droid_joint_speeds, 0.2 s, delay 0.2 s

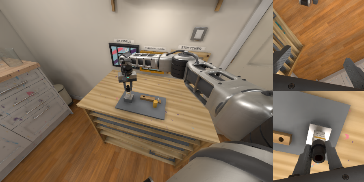R joints 85 27 -95 58 -90 82 -132, 576 -208 116, 0 0 -100, 29 96 0, 28. L joints -15 113 34 132 -62 87 -129, 292 279 292, 0 0 -100, 0 100 0, 110. Torso joints 434. Base. Head -27 41. Camera 115 -38 516, 68 -34 -65, -45 -89 0

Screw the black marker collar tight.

[-0.01, 0.01, 0.02, 0.01, -0.01, 0.00, 1.71, 1.00, 0.00, 0.00, 0.00, 0.00, 0.00, 0.00, 0.00, 0.00, 0.000, 0.000, 0.000, 0.00, 0.00, 0.00]
